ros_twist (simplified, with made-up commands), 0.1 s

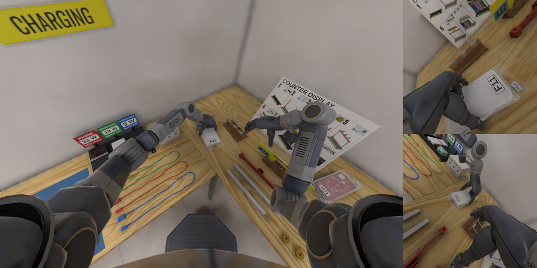R 463 -256 154, 0 1 -100, 63 78 0, 96, tips 15 -12 123, 21 105 124, 4 107 125, -13 107 122, -28 105 102. L 600 -42 22, 0 0 -100, -37 93 0, 60, tips 15 5 125, 15 -96 126, 6 -43 71, -10 -40 63, -21 -39 57. Base. Head 0 53. Camera 108 -1 655, 60 0 -80, 0 -100 0

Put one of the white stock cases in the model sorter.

right_twist: {linear: {x: 0.000, y: 0.000, z: 0.000}, angular: {x: 0.00, y: 0.00, z: 0.00}}
right_gripper: {position: 0.096}
right_thumb: {thumb_x: 0.000, thumb_y: 0.000, thumb_z: 0.000}
right_index: {index_x: 0.000, index_y: 0.000, index_z: 0.000}
right_middle: {middle_x: 0.000, middle_y: 0.000, middle_z: 0.000}
right_ring: {ring_x: 0.000, ring_y: 0.000, ring_z: 0.000}
right_little: {little_x: 0.000, little_y: 0.000, little_z: 0.000}
left_twist: {linear: {x: 0.001, y: 0.001, z: 0.047}, angular: {x: 0.00, y: 0.00, z: 0.00}}
left_gripper: {position: 0.045}
left_thumb: {thumb_x: 0.000, thumb_y: 0.000, thumb_z: 0.000}
left_index: {index_x: 0.000, index_y: 0.000, index_z: 0.000}
left_middle: {middle_x: 0.000, middle_y: 0.000, middle_z: 0.000}
left_ring: {ring_x: 0.000, ring_y: 0.000, ring_z: 0.000}
left_little: {little_x: 0.000, little_y: 0.000, little_z: 0.000}
cmd_vel: {linear: {x: 0.000, y: 0.000}, angular: {z: 0.00}}
head: {pan: 0.00, tilt: 0.00}
